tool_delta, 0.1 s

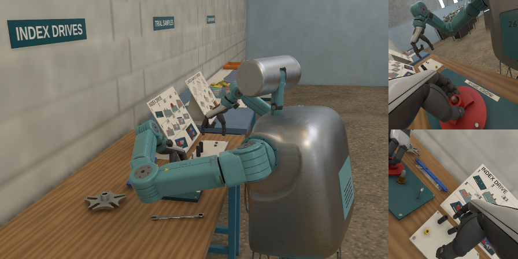R 78 510 1647, 0 100 0, -99 0 16, 52, tips 15 2 124, 15 94 125, 6 44 74. L -60 573 1340, 23 96 -14, -53 0 -85, 26, tips 15 -23 125, 24 -63 126, 6 -65 125. Base. Camera 632, -1 29 96, 100 2 0

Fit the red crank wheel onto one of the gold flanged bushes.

R512506541500500487485t500511486i500487486m500500500 L502501490499500500503t501501500i500498500m500499500 B500500500
